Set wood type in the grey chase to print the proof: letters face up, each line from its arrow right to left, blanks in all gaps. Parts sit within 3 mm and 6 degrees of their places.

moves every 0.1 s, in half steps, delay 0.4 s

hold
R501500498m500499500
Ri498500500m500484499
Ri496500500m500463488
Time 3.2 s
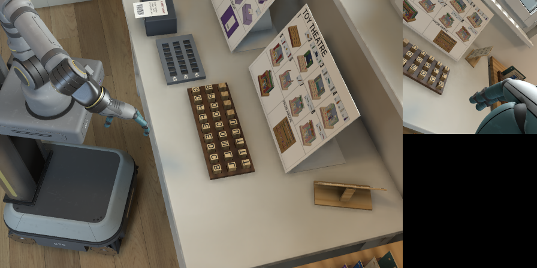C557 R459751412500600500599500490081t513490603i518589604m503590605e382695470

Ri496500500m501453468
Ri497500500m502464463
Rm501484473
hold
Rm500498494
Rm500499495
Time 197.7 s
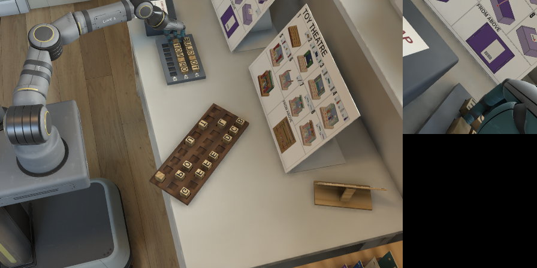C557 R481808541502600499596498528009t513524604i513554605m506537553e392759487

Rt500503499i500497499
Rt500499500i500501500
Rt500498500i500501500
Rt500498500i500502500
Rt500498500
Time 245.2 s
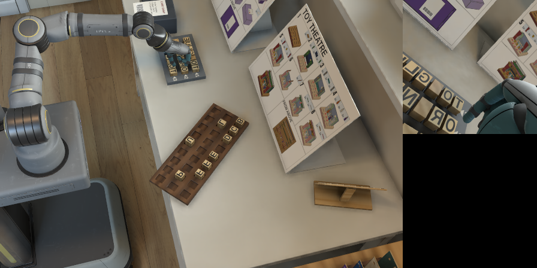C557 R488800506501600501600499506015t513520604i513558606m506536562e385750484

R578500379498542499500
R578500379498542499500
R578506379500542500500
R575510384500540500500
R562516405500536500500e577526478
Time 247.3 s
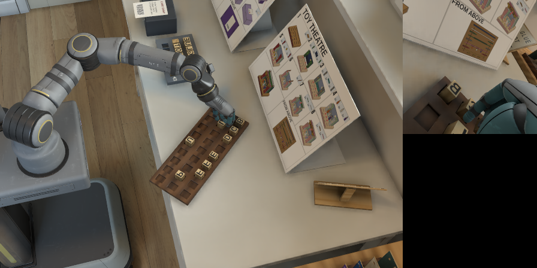C557 R523806457500600500584500446016t513519604i513559606m506537562e421759479

hold
Rt500505500i500494499
hold
Ri500494500
Rt500499500i500498500
Rt500503499i500497499
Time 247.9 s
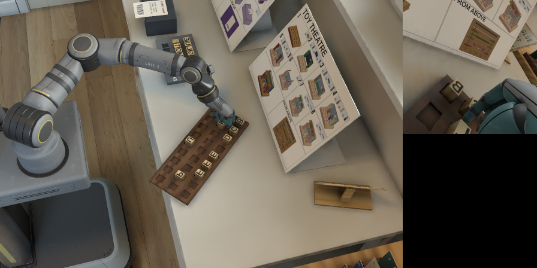C557 R523807457500600500585500447017t513519604i513559606m506537562e421759479

Rt500508498i501494498m500500498
Rt501512497i502491497m500500497
Rt501510498
R501494498t501510498m500500497
R501484498
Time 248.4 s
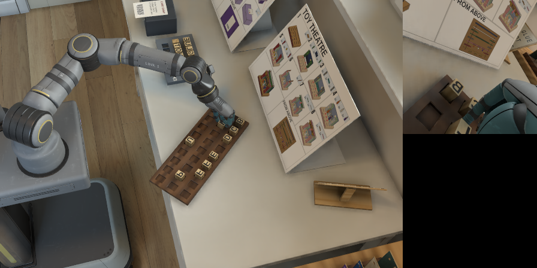C557 R523807457500600500585500447012t513521604i513554605m506537562e421759479

R500470500m500500497
R499454502
R489450515498494499500
R475458537496486498500m500500498
R457472564493478497500e439494526
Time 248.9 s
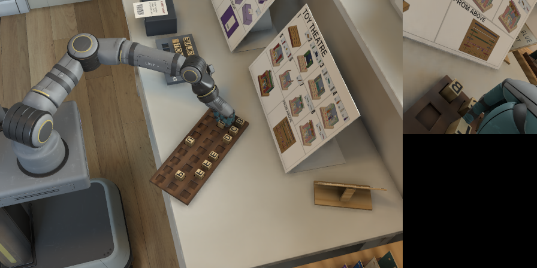C557 R523807457500600500585500447009t513523604i514553605m506537559e421759479

R441486588492470494500e419500533
R430494603492466494500m500500498e408504533
R425498609492464494500e403506528
R424500613489462495500
R424498613489462495500
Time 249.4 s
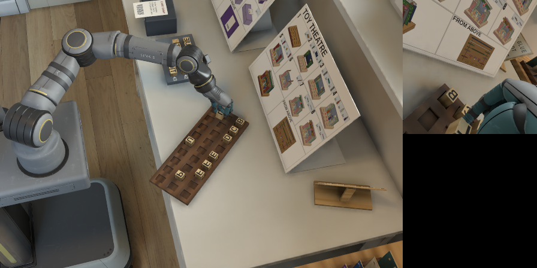C557 R520799462501600498587498452009t513524604i514554605m506537555e417755480

R423498615489462495500
R424498613492464494500e417512506
R423500615492464494500
R423500615492462494500
R423500615490462493500
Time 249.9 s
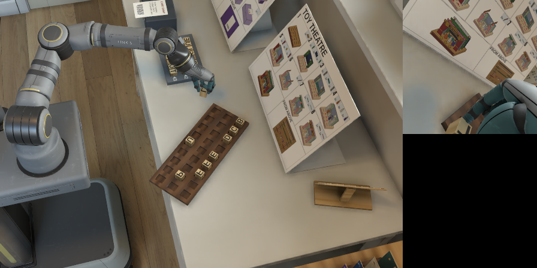C557 R506798483506600493596492474009t513524604i514554605m506537553e399756486

R424500613490462493500
R424502613490462493500e449514493
R424506613491462496500e458520495
R433510602491466496500t502510497m500501499e466516494
R447512578493472497500e476512496
